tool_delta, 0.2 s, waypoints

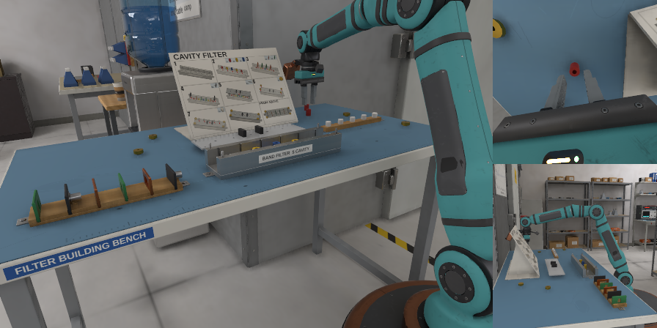R 241 237 1304, 0 100 0, -88 0 -48, 31. Camera 295, -1 36 93, 100 4 0

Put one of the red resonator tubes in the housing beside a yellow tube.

R501499509
